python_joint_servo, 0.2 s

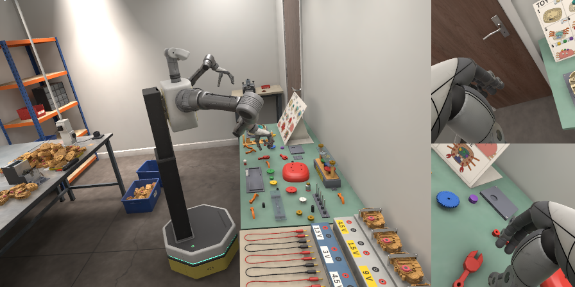R joints 66 75 -113 139 5 -65 115, 479 -263 90, 1 1 -100, 100 -6 1, 36, tips 14 25 134, 25 77 135, 7 77 135, -11 44 71. L joints 15 74 18 133 74 -97 40, 499 453 378, 0 0 -100, -100 0 0, 104, tips 9 10 133, 25 -112 135, 7 -113 135, -11 -113 131. Torso joints 764. Base. Camera -144 -1706 807, 20 90 -38, 95 -27 -15
right.servo_j([1.159, 1.317, -1.979, 2.421, 0.092, -1.132, 2.006])
right.gripper.move(0.036)
right.move_thumb(0.014, 0.025, 0.134)
right.move_index(0.025, 0.077, 0.135)
right.move_middle(0.007, 0.077, 0.135)
right.move_ring(-0.011, 0.044, 0.071)
left.servo_j([0.254, 1.290, 0.315, 2.314, 1.283, -1.691, 0.694])
left.gripper.move(0.104)
left.move_thumb(0.009, 0.010, 0.133)
left.move_index(0.025, -0.112, 0.135)
left.move_middle(0.007, -0.113, 0.135)
left.move_ring(-0.011, -0.113, 0.131)
torso.move(0.764)
base.move(0.000, 0.000, 0.000)

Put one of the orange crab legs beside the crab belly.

right.servo_j([1.075, 1.394, -2.002, 2.373, 0.026, -1.119, 2.111])
right.gripper.move(0.039)
right.move_thumb(0.014, 0.023, 0.134)
right.move_index(0.025, 0.079, 0.135)
right.move_middle(0.007, 0.078, 0.135)
right.move_ring(-0.011, 0.044, 0.072)
left.servo_j([0.263, 1.297, 0.314, 2.309, 1.290, -1.694, 0.695])
torso.move(0.760)
